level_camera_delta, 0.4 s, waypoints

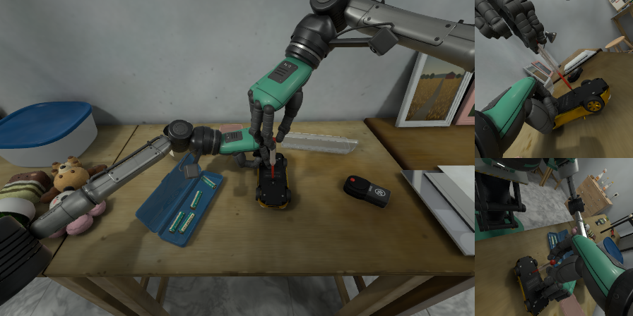R 64 241 321, 0 100 1, -83 1 -55, 12, tips 15 34 125, 24 60 125, 7 60 126, -10 40 62, -21 39 57. L 67 366 378, 59 81 6, -80 59 -6, 0, tips 21 -44 80, 17 -50 125, 6 -44 75, -10 -40 66, -22 -38 60. Base. Head 5 25. Camera 416, -2 67 74, 100 2 0

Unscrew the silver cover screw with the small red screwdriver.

R501499504500564500499t499501499i500499500m500500500r500500503l500500502 L501502500500500502500t500500500i499497500m500500500r500500501l500500500 B500500500 E499500
